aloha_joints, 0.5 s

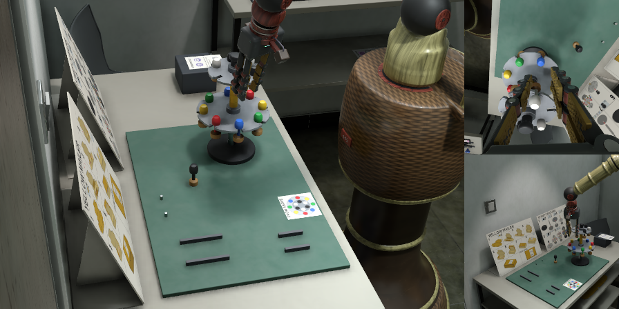R joints -17 -4 43 88 -18 55 100, 540 82 279, 7 -25 -97, 95 30 -1, 34. Torso joints 256. Base. Camera 1054 1434 1146, -27 -76 -60, -95 31 4
[-0.294, -0.076, 0.743, 1.539, -0.318, 0.964, 1.740, 0.26, 0.256, 0.000, 0.000, 0.000]

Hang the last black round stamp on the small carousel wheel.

[-0.280, 0.198, 0.765, 1.340, -0.341, 0.866, 1.797, 0.26, 0.256, 0.000, 0.000, 0.000]
